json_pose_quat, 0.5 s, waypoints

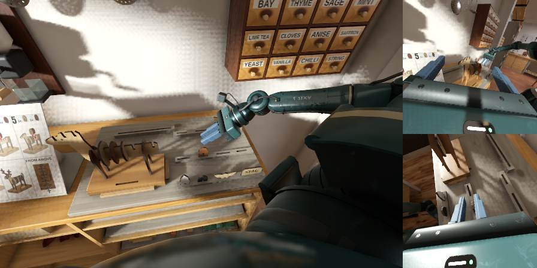R 405 -329 125, 46 61 -64, 80 -60 0, 20. L 539 213 279, 12 -99 10, -99 -12 1, 110. Base. Head -40 44. Camera 93 -53 540, 56 -46 -69, -64 -77 0
{"right": {"position": [0.405, -0.329, 0.125], "rotation": [0.190, -0.810, -0.408, -0.376], "gripper": 0.020}, "left": {"position": [0.539, 0.213, 0.279], "rotation": [0.495, 0.502, -0.444, 0.554], "gripper": 0.110}, "base": [0.000, 0.000, 0.000], "head": [-0.694, 0.761]}

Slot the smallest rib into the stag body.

{"right": {"position": [0.401, -0.337, 0.101], "rotation": [0.209, -0.787, -0.450, -0.366]}}
